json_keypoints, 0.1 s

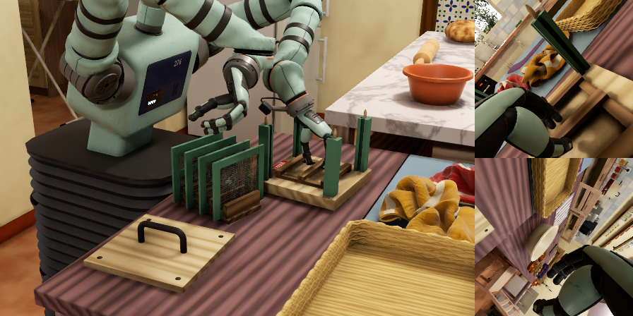R 475 -376 240, -49 -80 -34, 87 -48 -12, 33, tips 12 16 104, 18 62 105, 3 62 105. L 544 -10 50, 2 -2 -100, -100 10 -2, 24, tips 13 -21 104, 18 -57 105, 4 -57 105. Base. Camera 986 -1212 564, -44 82 -37, 88 47 0
{"right": {"points": [533.9, -279.9, 280.2, 451.7, -363.3, 243.1, 497.5, -388.8, 236.5], "thumb": [12.4, 16.5, 104.5], "index": [17.5, 61.9, 105.2], "middle": [3.4, 61.8, 105.5]}, "left": {"points": [541.9, -7.3, 170.0, 522.3, -7.9, 49.7, 565.7, -12.1, 50.5], "thumb": [12.5, -21.1, 104.4], "index": [18.0, -57.3, 105.0], "middle": [3.6, -57.4, 105.2]}, "base": [0.0, 0.0, 0.000]}

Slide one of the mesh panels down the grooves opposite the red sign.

{"right": {"points": [533.6, -279.7, 280.3, 451.4, -363.2, 243.3, 497.1, -388.7, 236.7], "thumb": [12.8, 16.8, 104.5], "index": [18.2, 61.4, 105.2]}, "left": {"points": [541.6, -7.7, 196.5, 519.0, -7.8, 76.0, 568.5, -12.6, 77.0], "thumb": [12.6, -17.8, 104.4], "index": [18.0, -60.2, 104.9], "middle": [3.6, -60.3, 105.2]}}
